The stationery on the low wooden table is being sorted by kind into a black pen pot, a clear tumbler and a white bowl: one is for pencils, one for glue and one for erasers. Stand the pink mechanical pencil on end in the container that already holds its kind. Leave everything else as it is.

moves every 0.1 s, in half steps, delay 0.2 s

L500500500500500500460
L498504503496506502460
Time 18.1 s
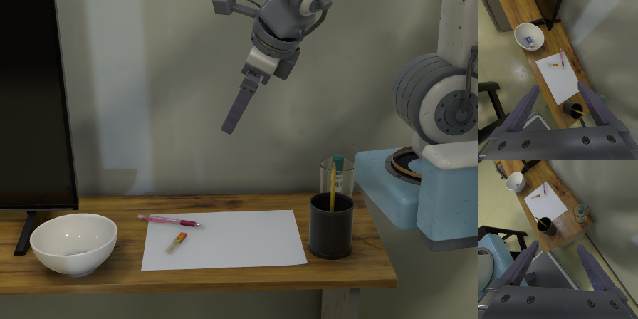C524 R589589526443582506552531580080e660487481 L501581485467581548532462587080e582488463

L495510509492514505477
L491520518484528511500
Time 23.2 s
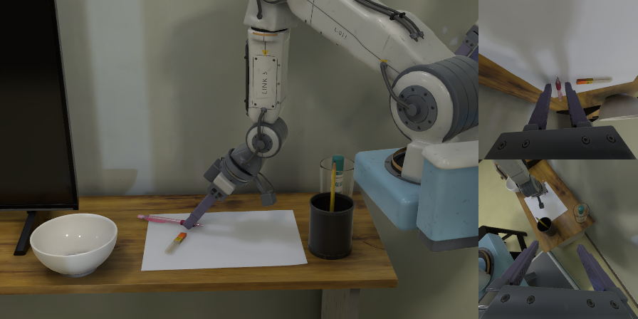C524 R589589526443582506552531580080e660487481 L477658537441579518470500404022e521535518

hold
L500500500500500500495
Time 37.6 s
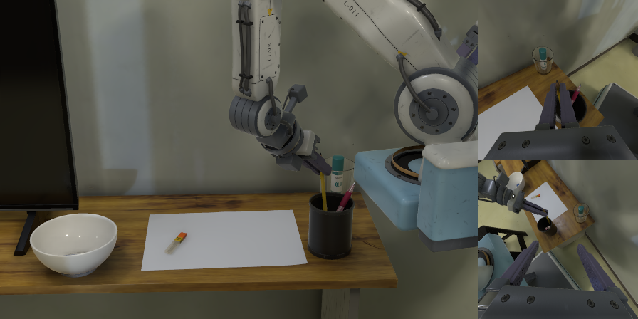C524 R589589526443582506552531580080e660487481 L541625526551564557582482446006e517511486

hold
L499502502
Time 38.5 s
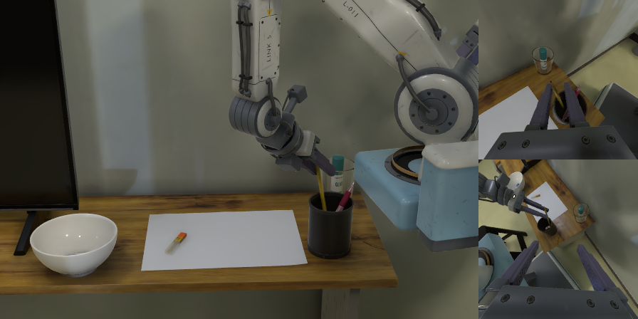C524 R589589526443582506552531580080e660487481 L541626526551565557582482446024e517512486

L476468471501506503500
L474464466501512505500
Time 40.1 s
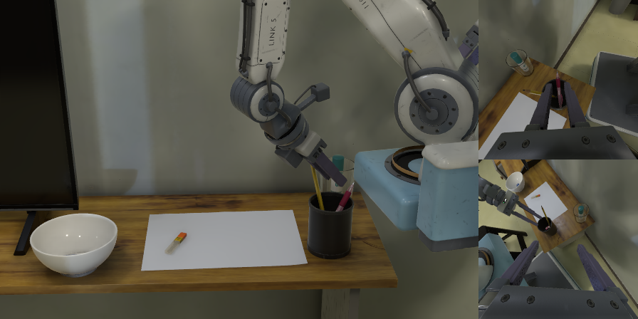C524 R589589526443582506552531580080e660487481 L545624514556573539556501417024e523506483

hold
L511514509500500500497
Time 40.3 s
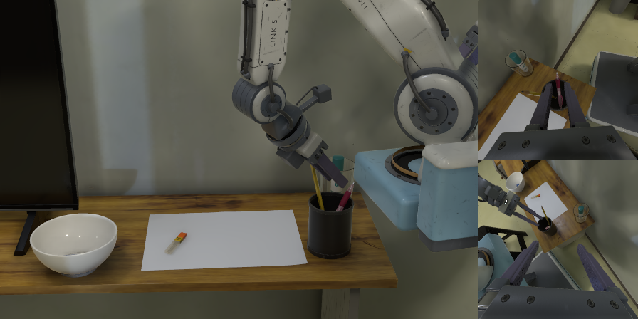C524 R589589526443582506552531580080e660487481 L546625514556573539556501417024e523506484

L523526516
L531538521
L533540523
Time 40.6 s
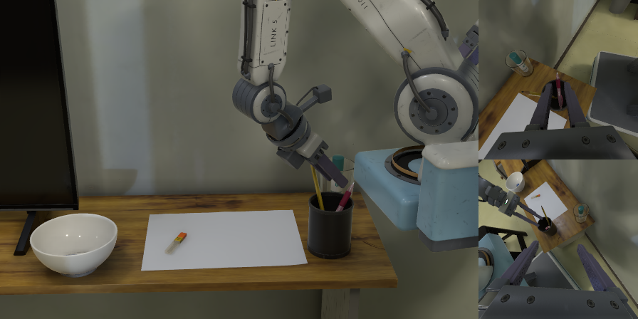C524 R589589526443582506552531580080e660487481 L546625515556573539556501417023e522506484

L528534519
L519526514
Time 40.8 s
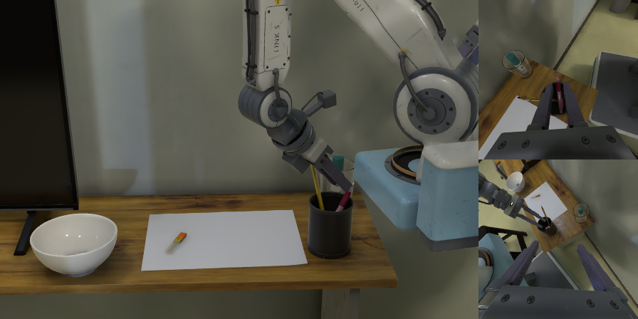C524 R589589526443582506552531580080e660487481 L549628517556573539556501417021e521509488

L510514506
hold
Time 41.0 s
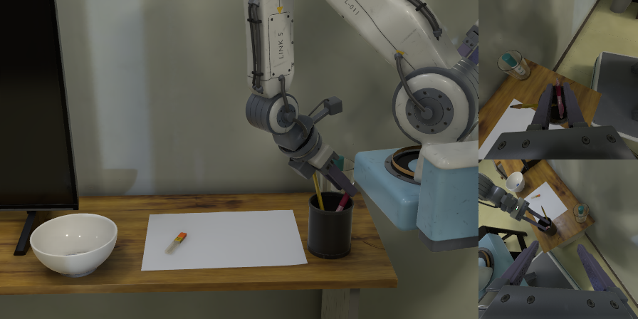C524 R589589526443582506552531580080e660487481 L552632519556573538556500417021e520512492

hold
L500500500500500500496
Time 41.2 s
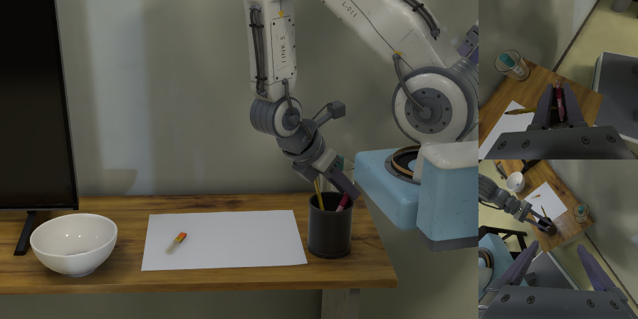C524 R589589526443582506552531580080e660487481 L553634519556573538556501417021e519514494

hold
L500500500500500500496
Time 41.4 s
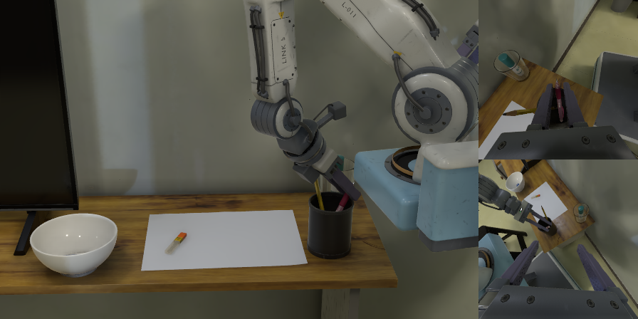C524 R589589526443582506552531580080e660487481 L553634519556573539556501417021e519514494

hold
L500500500500500500497
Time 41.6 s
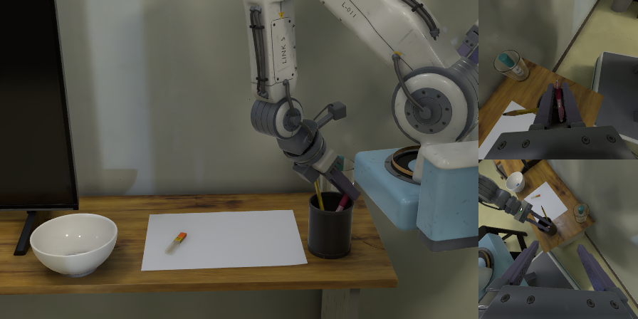C524 R589589526443582506552531580080e660487481 L553634519556573539556501417017e519514494

hold
L500498500500500500497
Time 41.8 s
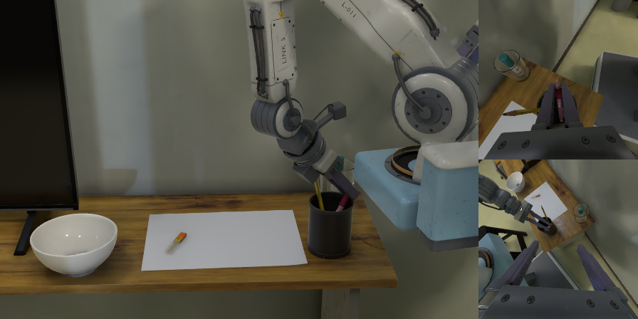C524 R589589526443582506552531580080e660487481 L553634519556573539556501417013e519514494

hold
hold
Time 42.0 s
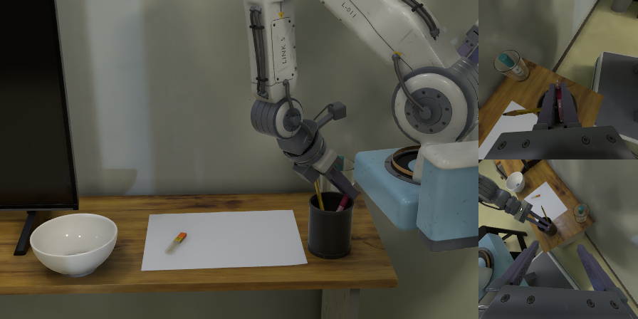C524 R589589526443582506552531580080e660487481 L553634519556573539556501417011e519514494

L503494499502500497500
L505488499505500491500
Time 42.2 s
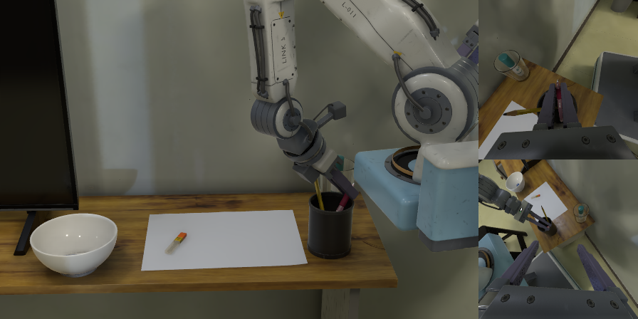C524 R589589526443582506552531580080e660487481 L553634519556573539556501417010e519514494

L505482496508500486500
L504480493512502484500
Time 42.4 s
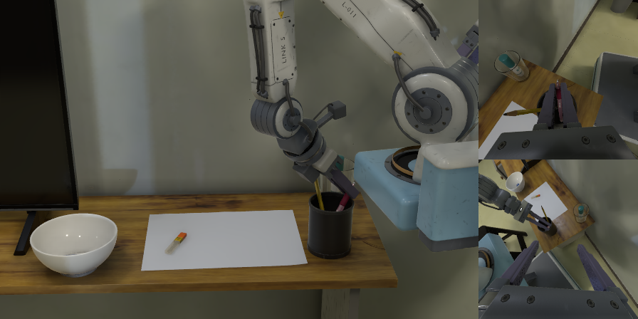C524 R589589526443582506552531580080e660487481 L553633519557572539556501417010e519514494

L503480490516502482500
L502482489518502478500
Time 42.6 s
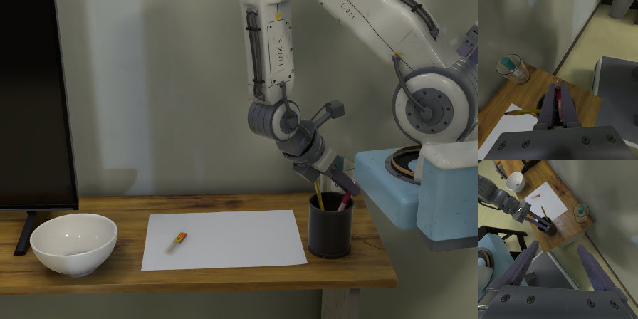C524 R589589526443582506552531580080e660487481 L554631519560569541556500417010e518514493

L501484487521504478500
L499488486521504478500
